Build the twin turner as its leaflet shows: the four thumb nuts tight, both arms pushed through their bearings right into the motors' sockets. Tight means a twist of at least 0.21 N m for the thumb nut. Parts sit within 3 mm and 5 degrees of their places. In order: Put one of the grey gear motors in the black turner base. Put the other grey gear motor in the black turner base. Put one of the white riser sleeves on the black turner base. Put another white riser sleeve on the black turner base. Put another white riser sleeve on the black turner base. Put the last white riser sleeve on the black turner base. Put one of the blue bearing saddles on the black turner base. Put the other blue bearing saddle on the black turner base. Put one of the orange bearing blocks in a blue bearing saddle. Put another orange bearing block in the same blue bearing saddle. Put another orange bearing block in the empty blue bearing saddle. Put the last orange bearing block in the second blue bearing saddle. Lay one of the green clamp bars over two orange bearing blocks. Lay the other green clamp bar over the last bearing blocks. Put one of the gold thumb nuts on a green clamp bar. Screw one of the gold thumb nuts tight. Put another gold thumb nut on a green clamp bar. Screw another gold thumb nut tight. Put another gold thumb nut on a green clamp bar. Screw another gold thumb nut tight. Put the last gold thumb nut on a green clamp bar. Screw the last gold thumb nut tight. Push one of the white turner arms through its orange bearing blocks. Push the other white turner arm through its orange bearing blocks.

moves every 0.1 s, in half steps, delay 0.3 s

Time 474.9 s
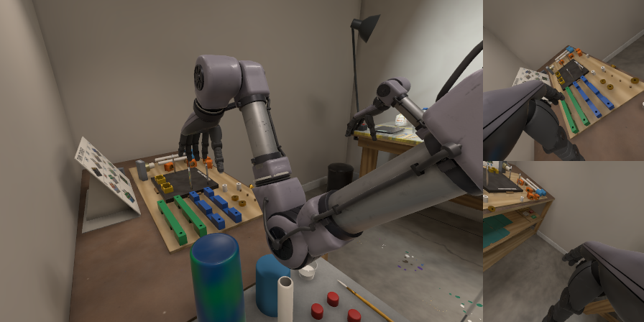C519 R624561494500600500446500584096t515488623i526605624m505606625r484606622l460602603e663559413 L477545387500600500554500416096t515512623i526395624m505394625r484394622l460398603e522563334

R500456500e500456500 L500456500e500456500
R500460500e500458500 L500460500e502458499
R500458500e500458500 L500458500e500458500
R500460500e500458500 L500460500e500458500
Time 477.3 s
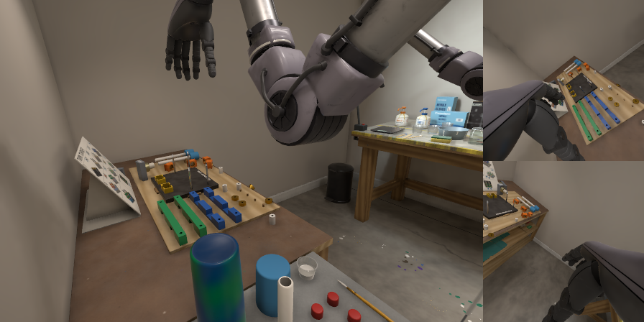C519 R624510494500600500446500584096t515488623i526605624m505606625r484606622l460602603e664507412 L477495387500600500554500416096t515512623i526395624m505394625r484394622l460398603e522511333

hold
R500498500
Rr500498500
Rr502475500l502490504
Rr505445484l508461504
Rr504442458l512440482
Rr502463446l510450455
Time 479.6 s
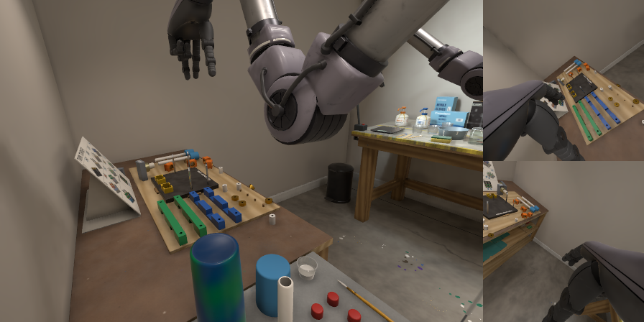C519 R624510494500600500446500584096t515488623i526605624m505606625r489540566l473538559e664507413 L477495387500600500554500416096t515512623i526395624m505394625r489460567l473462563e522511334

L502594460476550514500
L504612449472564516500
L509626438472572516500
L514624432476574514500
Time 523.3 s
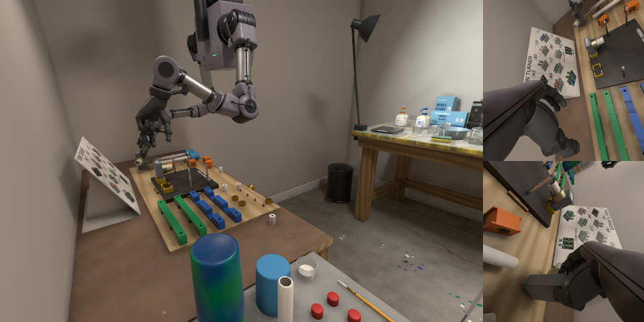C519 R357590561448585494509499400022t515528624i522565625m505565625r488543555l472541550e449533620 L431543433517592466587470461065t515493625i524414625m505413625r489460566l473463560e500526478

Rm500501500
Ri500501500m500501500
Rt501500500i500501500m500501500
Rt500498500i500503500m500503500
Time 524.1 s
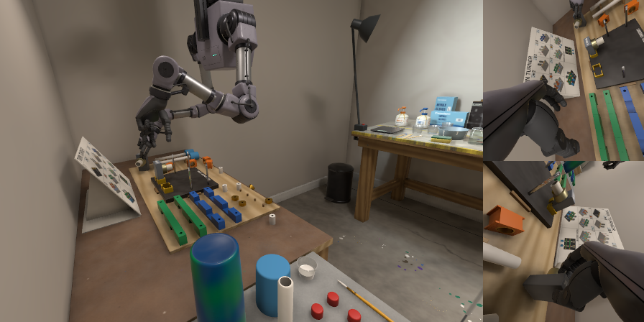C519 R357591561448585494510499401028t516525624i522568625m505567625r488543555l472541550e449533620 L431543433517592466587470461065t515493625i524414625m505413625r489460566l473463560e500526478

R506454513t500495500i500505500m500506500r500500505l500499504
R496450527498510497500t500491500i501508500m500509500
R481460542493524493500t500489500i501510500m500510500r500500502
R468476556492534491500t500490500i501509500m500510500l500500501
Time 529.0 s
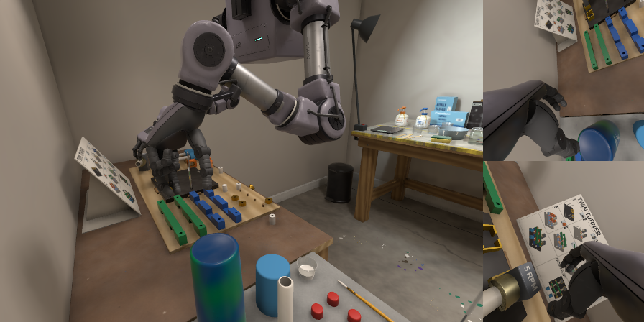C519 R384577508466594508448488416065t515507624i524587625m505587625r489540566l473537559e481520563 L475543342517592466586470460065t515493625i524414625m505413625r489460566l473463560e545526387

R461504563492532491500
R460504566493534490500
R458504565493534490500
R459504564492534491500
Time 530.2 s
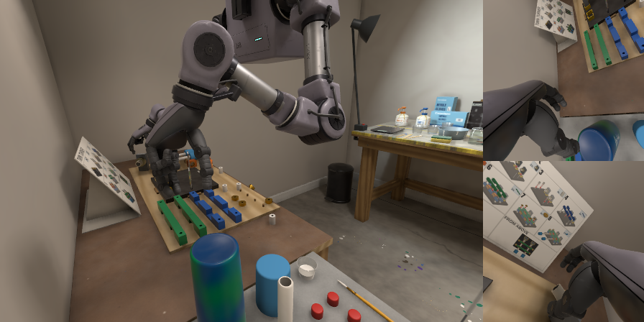C519 R363579542490599506407493464065t515507624i524587625m505587625r489540566l473537559e464509574 L475543342516592466586470460065t515493625i524414625m505413625r489460566l473463560e545526387

R471502546495522493500
R481502532498516497500
R488502521499512498500
R494502509
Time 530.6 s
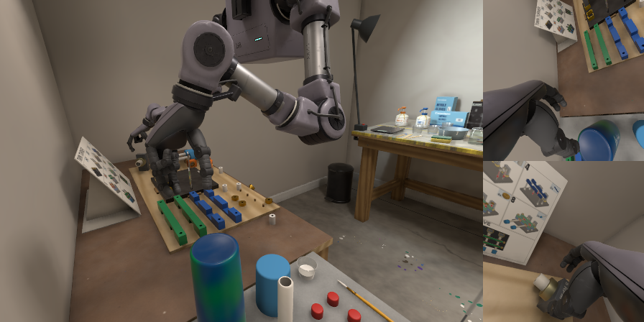C519 R355580555497600501401498487065t515507624i524587625m505587625r489540566l473537559e457507572 L475543342516592466586470460065t515493625i524414625m505413625r489460566l473463560e545526387

hold
hold
R500500500
hold
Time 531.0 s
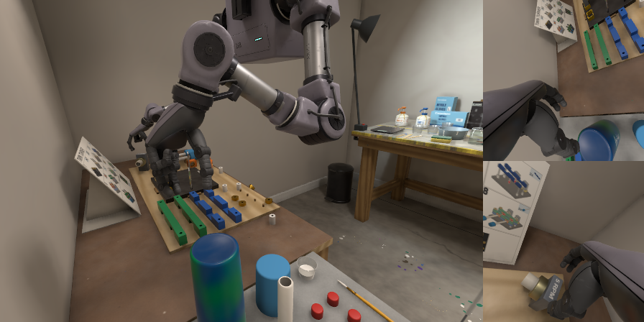C519 R353580560500600500400500496065t515507624i524587625m505587625r489540566l473537559e454507571 L475543342517592466586470460065t515493625i524414625m505413625r489460566l473463560e545526387

hold
hold
hold
R499500503
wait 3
R500520500502502499500
R501538502502504499500t500503500i500498500m500498500
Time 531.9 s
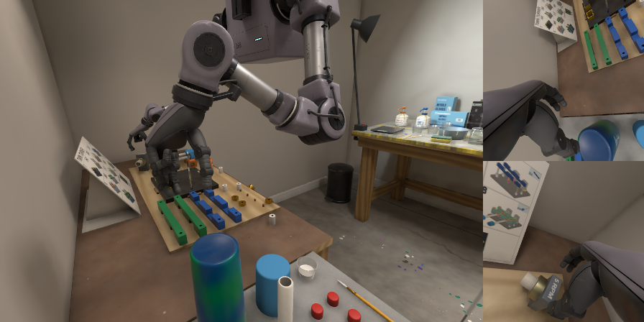C519 R352580561500600500400500496065t515507624i524587625m505587625r489540566l473537559e454507571 L475543342517592466586470460065t515493625i524414625m505413625r489460566l473463560e545526387

R502544499t500507500i499494500m500495500
R501538502t500510500i499491500m500492500
R500530500t500505500i499494500m500490500
R500522500t500499500i500495500m500495500
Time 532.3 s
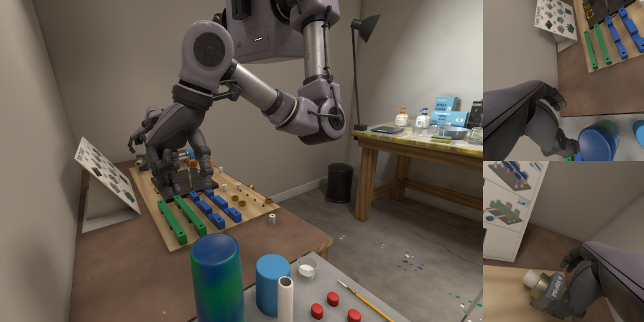C519 R353586561500600500400500497062t515508624i524586625m505586625r489540566l473537559e454509568 L475543342517592466586470460065t515493625i524414625m505413625r489460566l473463560e545526387

R500512500t500505500i500498500m500498500
Rt501519497i499493499m500494498r500500498l500500498
Rt502532493i499487498m500488496r500500497
Rt503534492i499485498m500485496r500500497l500500497
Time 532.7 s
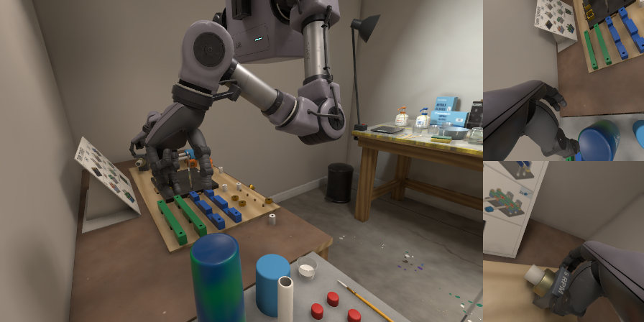C519 R352591561500600501400500497052t515512624i523579625m505578626r489540566l473537559e453512563 L475543342517592466586470460065t515493625i524414625m505413625r489460566l473463560e545526387

R500496500t503534492i499482497m500483496r500500497
R500470500500498500500r500500497l500500498
R498440501500492500500r500500497l500500498
R497418502500478500500t504531493i499484497m500485496r500500497l500500498
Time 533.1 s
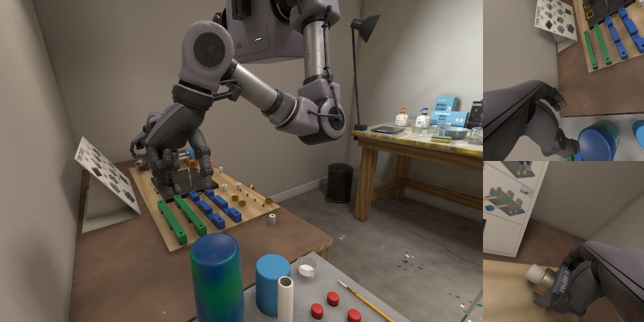C519 R353591561500600501400500497048t514515624i523578625m505578625r489540563l473537557e453513562 L475543342517592466586470460065t515493625i524414625m505413625r489460566l473463560e545526387

R502412499500466500500t503528494i499486498m500487497r500501497l500501498
R506416491499462498500t503526495i499487498m500488497l500501498
R511426485499462498500t503524495i499488498r500501498l500501498
R516436474499462498500t503523495m500489497r500501498l500501498
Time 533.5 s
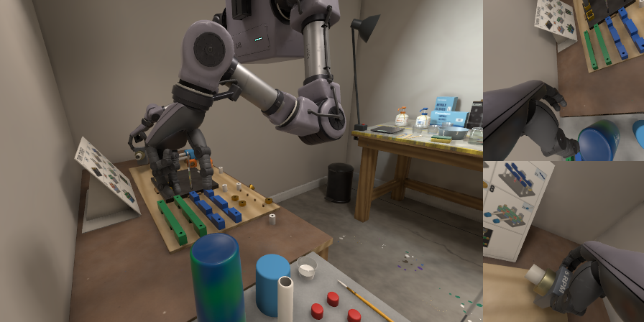C519 R353579561500600501401500487048t514515624i523578625m505578625r489540559l473538554e454506571 L475543342516593466586470460065t515493625i524414625m505413625r489460566l473463560e545526386

R523444467499460498500t503523496r500501499
R529456461499460498500r500502499l500501499
R534464455499460498500t502525495i499487498m500488497l500501499
R540474446499460498500
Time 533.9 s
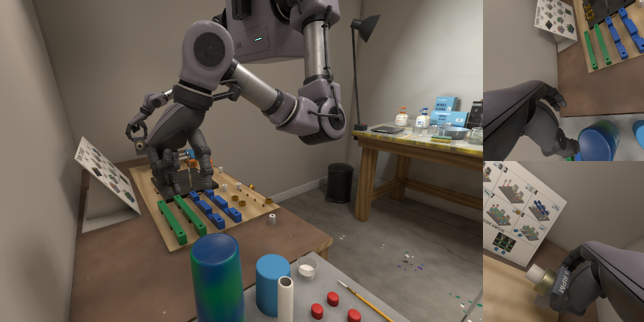C519 R355566558500600501407500464048t515515624i523578625m505578625r488541557l473539552e452488585 L475543342517593466586470460065t515493625i524414625m505413625r489460566l473463560e545526386

R545484438499462498500t502527494m500488497
R550492432497462499500
R553496429497462499500
R554498427499460498500
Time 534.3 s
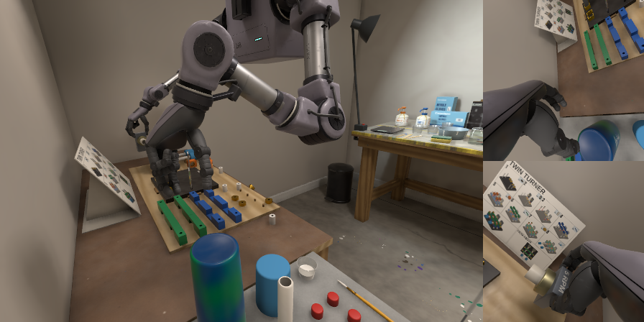C519 R363558547500600501423501436048t515515624i523578625m505578625r488543556l472540551e446470590 L475543342517592466586470460065t515493625i524414625m505413625r489460566l473463560e545526387

R554498427500462500500
R554498427499462498500
R553498429499462498500
R554498424499460498500
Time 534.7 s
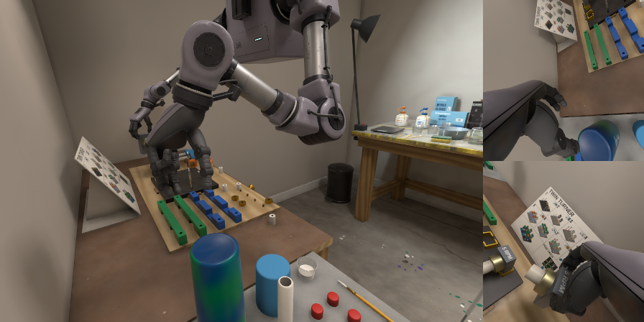C519 R373558534500600501441501419048t515515624i523578625m505578625r488543556l472540551e445466590 L475543342517592466586470460065t515493625i524414625m505413625r489460566l473463560e545526387

R554500427500462500500
R551500429500462500500
R552498428499462498500
R552498428499462498500
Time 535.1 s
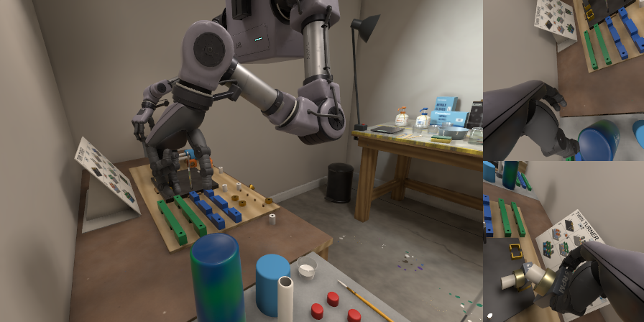C519 R384558519500600501466501406048t515515624i523578625m505578625r488543556l472540551e450479588 L475543342517592466586470460065t515493625i524414625m505413625r489460566l473463560e545526387

R553500429499462498500
R552502430499462498500
R548506433500462500500
R542512442500462500500
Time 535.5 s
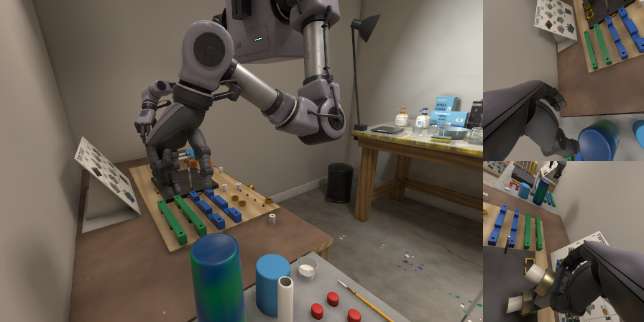C519 R395558504500600501493501400048t515515624i523578625m505578625r488543556l472540551e456499579 L475543342517592466586470460065t515493625i524414625m505413625r489460566l473463560e545526387

R539520447499462498500
R534538455499462498500
R531554457500464500500
R525562469502468499500
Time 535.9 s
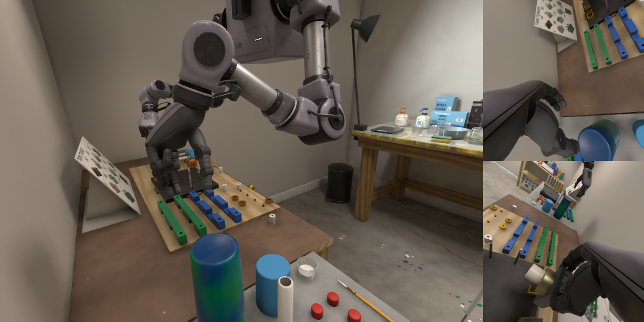C519 R406560488499600500524500403048t515515624i523578625m505578625r488543556l472540551e462517562 L475543342517592466586469460065t515493625i524414625m505413625r489460566l473463560e545526387

R515562480502474499500
R505552494500482500500
R501536497500488500500
R500516500
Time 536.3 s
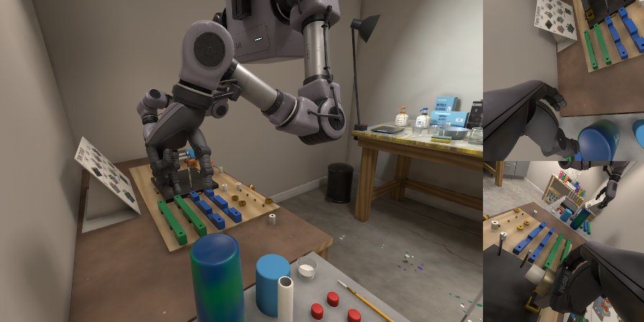C519 R412571480500600500547500412048t515515624i523578625m505578625r488543556l472540551e467528541 L475543342517592466586469460065t515493625i524414625m505413625r489460566l473463560e545526387

hold
R499500503
hold
hold
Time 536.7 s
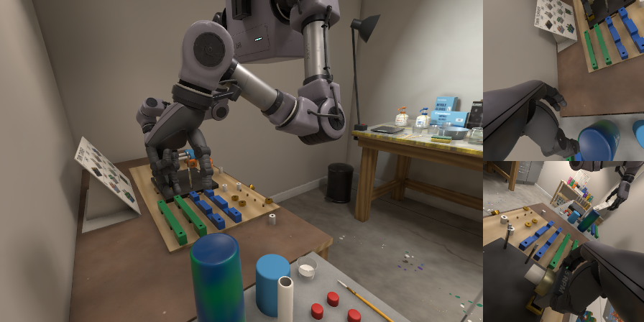C519 R413578480500600500554500416048t515515624i523578625m505578625r488543556l472540551e468530535 L475543342517592466586470460065t515493625i524414625m505413625r489460566l473463560e545526387

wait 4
R488500501499498488500
R477502501497498475500
R470502502497496468500
R475504503498496470500
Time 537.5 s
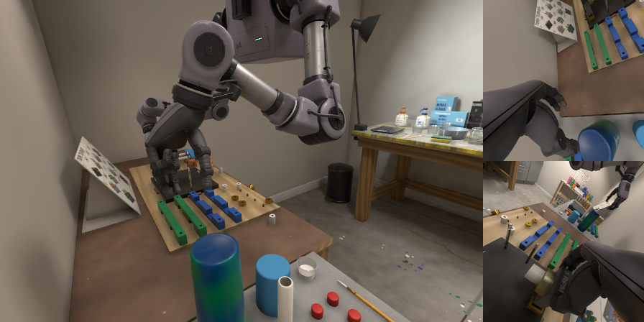C519 R413578480500600500554500416048t515515624i523578625m505578625r488543556l472540551e468530535 L475543342517592466586470460065t515493625i524414625m505413625r489460566l473463560e545526387

R484506501499498481500
R493506500
R496506498
R492502496
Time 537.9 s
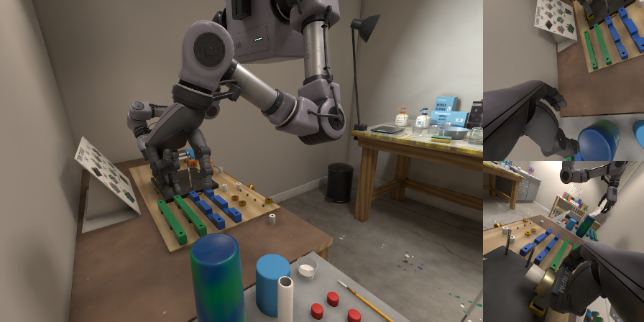C519 R409579480520598499555488417048t515515624i523578625m505578625r488543556l472540551e456527531 L475543342517592466586470460065t515493625i524414625m505413625r489460566l473463560e545526387

R497498499496500508500t503526495
R507498507490500514500
R517500515488502518500
R519500516486502519500
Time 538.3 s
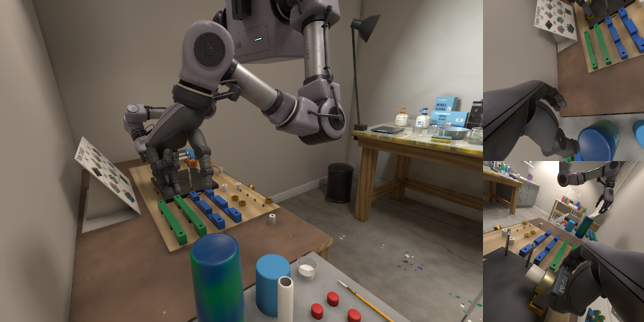C519 R407580480523597499554486417048t515515624i523578625m505578625r488543556l472540551e453527529 L475543342517592466586470460065t515493625i524414625m505413625r489460566l473463560e545526387

R513500513493502515500
R506500505500504510500
R502502496507506507500
R505502494511506505500
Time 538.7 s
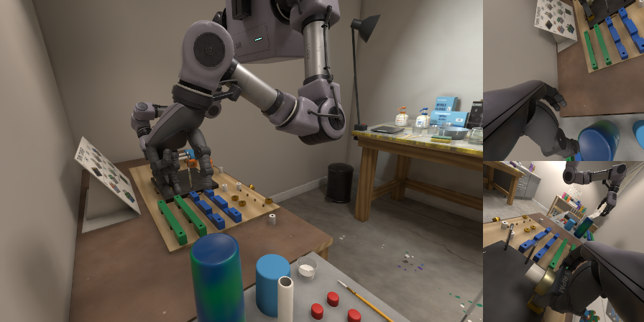C519 R409580482511599491555486418048t515515624i523578625m505578625r488543556l472540551e460527538 L475543342517593466586470460065t515493625i524414625m505413625r489460566l473463560e545526387

R507502495509498506500
R504500499506490505500t501525495m500488497
R502500499504488502500
R500500500504494502500
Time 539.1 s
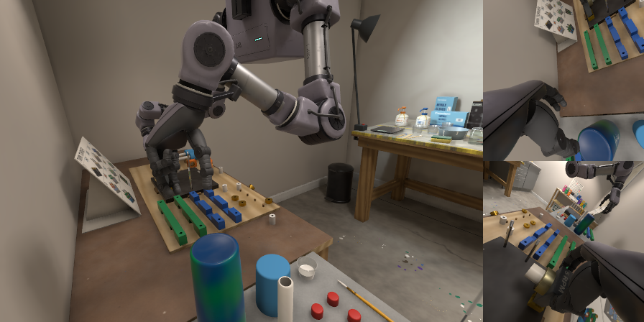C519 R411581482505600493553492416048t516515624i523578625m505578625r488543556l472540551e464528539 L475543342517592466586470460065t515493625i524414625m505413625r489460566l473463560e545526387

R499500498504506502500
R499500496504516502500
R498500497503514501500
R501500497503508501500
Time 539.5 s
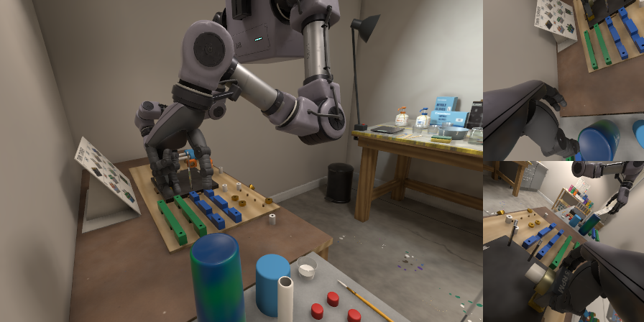C519 R411581481503600496558495419048t516515625i523578625m505578625r488543556l472540551e465529536 L475543342517592466586470460065t515493625i524414625m505413625r489460566l473463560e545526387

R500498500501494502500
R503500501502484503500
R501500502502486503500
R503500501
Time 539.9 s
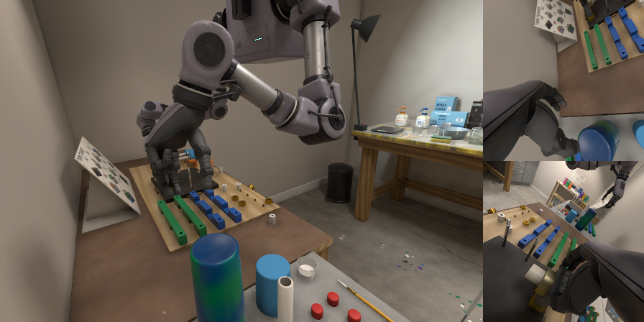C519 R411581481503600498551497414048t514515624i523578625m505579625r488543556l472540551e466529536 L475543342517592466586470460065t515493625i524414625m505413625r489460566l473463560e545526387

R502504499504502502500
R501508494506508501500t501526494i499486498
R501506494504506502500
hold
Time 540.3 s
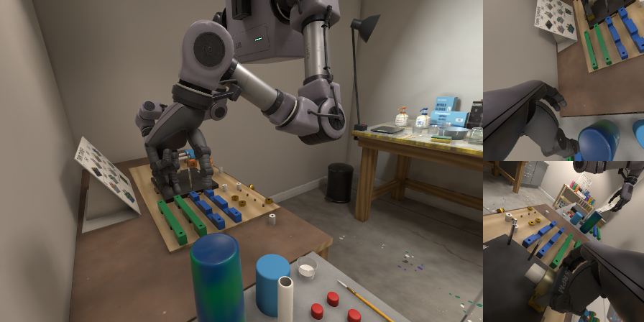C519 R412581481501600499557498418048t516515625i523578625m505578625r488543556l472540551e466530534 L475543342517592466586470460065t515493625i524414625m505413625r489460566l473463560e545526387

hold
hold
hold
R500508500
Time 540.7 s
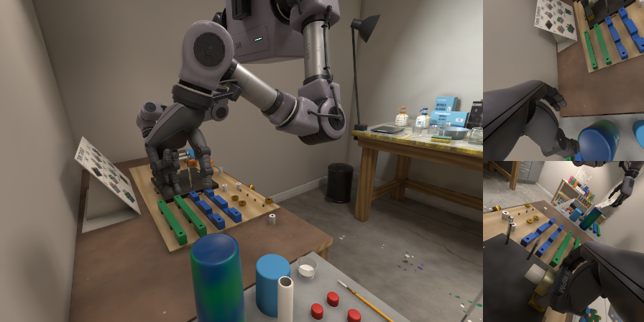C519 R412583480500600501554501416048t515515624i523578625m505578625r488543556l472540551e468531532 L475543342517592466586470460065t515493625i524414625m505413625r489460566l473463560e545526387

R500516500
R500518500
R500514500t502519497i499490499m500491498
Rt501507500i500497500m500497500
Rt500499500i500501500m500501500
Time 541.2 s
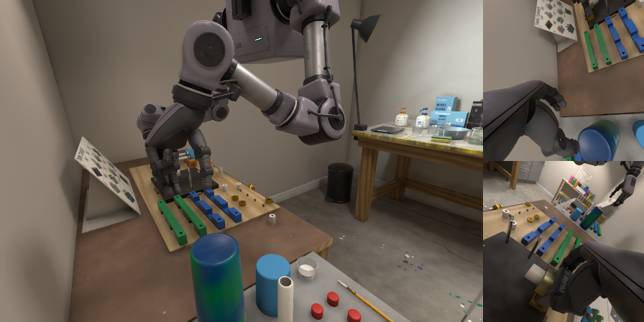C519 R412584480500600501555501416048t515515624i523578625m505578625r488543556l472540551e468531532 L475543342517592466586470460065t515493625i524414625m505413625r489460566l473463560e545526387

R500500500
Ri500501500m500501500
Rt500499500i500501500m500501500
Rt500498500i500503500m500503500
Rt500494500i501506500m500506500r500499503l500499502
Rt500495500i500504500m500504500r500497506l500499504
Rt500498500r500497507l500499505
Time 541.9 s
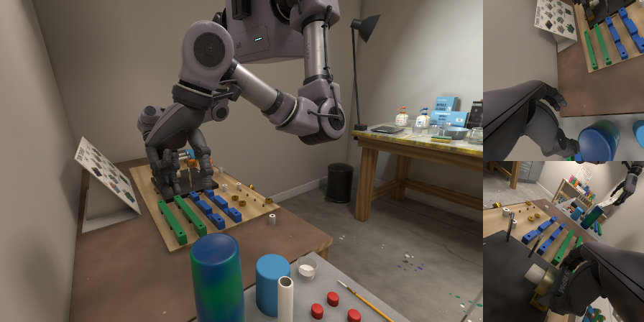C519 R412586480500600501555501416052t515513624i524580626m505580626r488543556l472540551e468531531 L475543342517592466586470460065t515493625i524414625m505413625r489460566l473463560e545526387

R500488500r500498506l500499505
R503464501r500500504l500499504
R513448505t500503500i500498500m500497500r500500503l500499504
R533448516499502498500t500506500i499494500m500493500
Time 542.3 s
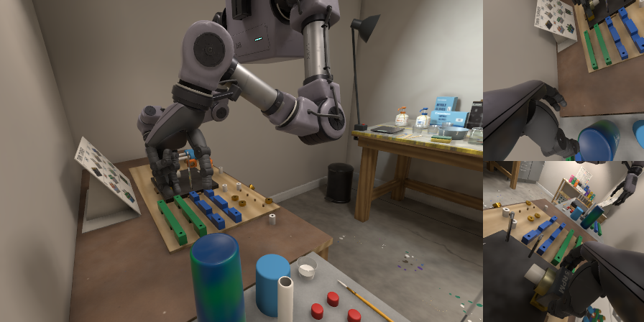C519 R412586480500600501555501416062t515508625i524585626m505585626r488541560l473539554e468531531 L475543342517592466586470460065t515493625i524414625m505413625r489460566l473463560e545526387

R549460522t500509500i499491500m500490500
R553474524499502498500t500511500i499490500m500489500
R544486518t500510500i500495500m500494500
R533494516t500503500i499494500m500495500
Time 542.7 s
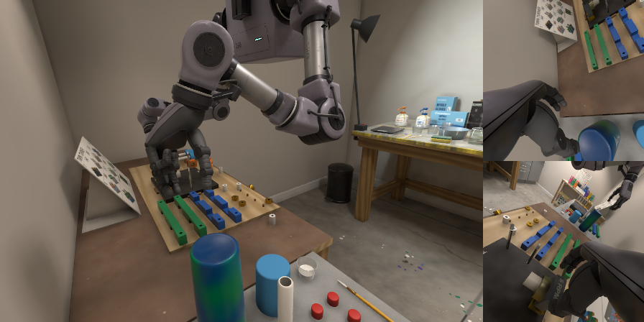C519 R415577481500600501554501416057t515511625i524583626m505582626r489540566l473538560e470530536 L475543342516592466586470460065t515493625i524414625m505413625r489460566l473463560e545526387

R518496509t500503500
R508498504t500504499i500495499m500496499l500500499
Rt500501500i500499500m500500499
Rt500501500
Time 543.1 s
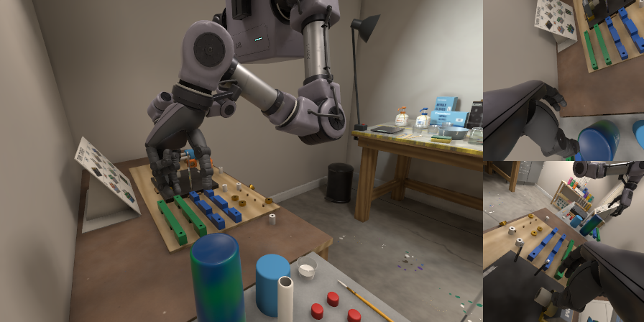C519 R424573485500600500553500415037t515521625i523574626m505572626r489540566l473538560e477528546 L475543342517593466586470460065t515493625i524414625m505413625r489460566l473463560e545526386

Rt500499500i500501500m500501500
Rl500500501 B498501500
B490507500
B479515501
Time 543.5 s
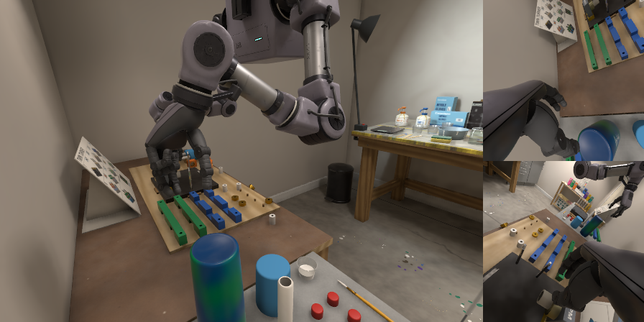C519 R426573486500600500553500415032t515523624i523570626m505570625r489540566l473538559e477528547 L475543342517592466586470460065t515493625i524414625m505413625r489460566l473463560e545526387

B468524501
B458531502
B453535502
B449537502
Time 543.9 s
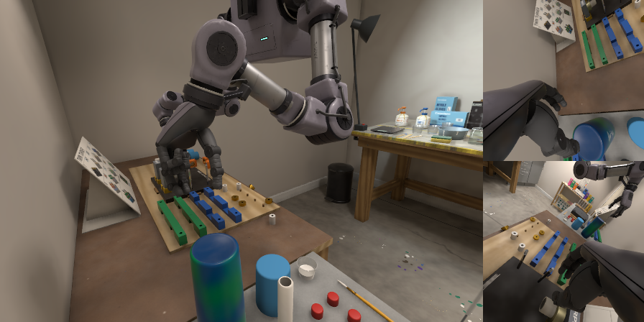C519 R432573485500600500553500415032t515523624i523570625m505570625r489540566l473538560e482528547 L481543342517592466586470460065t515493625i524414625m505413625r489460566l473463560e549526386

B451536501
B454534501
B462529502
B471522502
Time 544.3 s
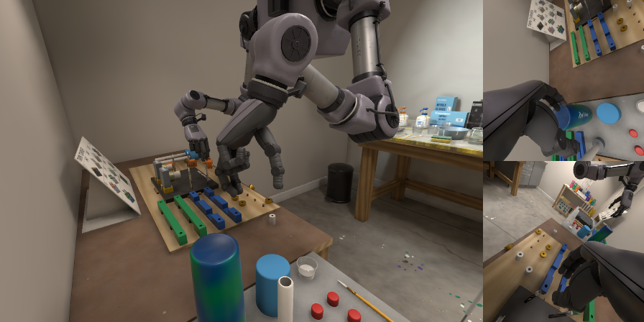C519 R457573483500600500554500416032t515523624i523570625m505570625r489540566l473538560e505528545 L507543340517592466587470460065t515493625i524414625m505413625r489460566l473463560e574526385

B481514501
hold
hold
hold
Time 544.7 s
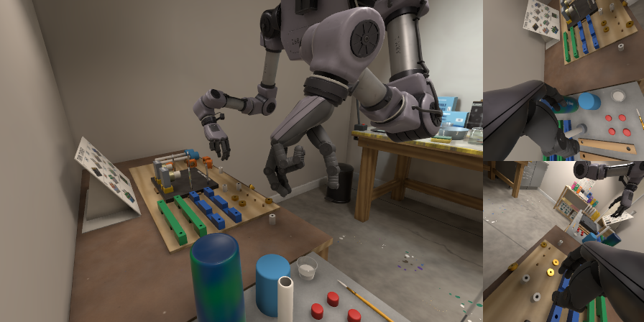C519 R477573481500600500554500416032t515523624i523570625m505570625r489540566l473538560e526528543 L527543338517592466587470461065t515493625i524414625m505413625r489460566l473463560e595526383

hold
hold
hold
R500524500
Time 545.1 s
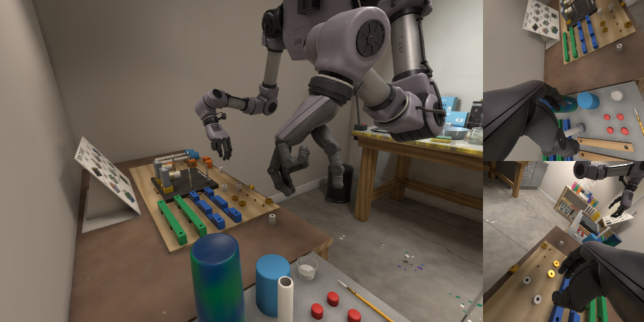C519 R477573481500600500554500416032t515523624i523570625m505570625r489540566l473538560e528528543 L528543338517592466587470461065t515493625i524414625m505413625r489460566l473463560e597526383

R497550499
R497570499
R497574499
R498568501
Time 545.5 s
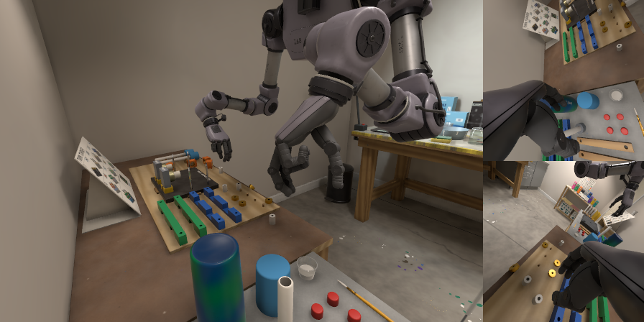C519 R477576481501600500554500416032t515523624i523570625m505570625r489540566l473538560e528528542 L528543338517592466587470461065t515493625i524414625m505413625r489460566l473463560e597526383

R498554501
R497538499
R500526500
R500512500
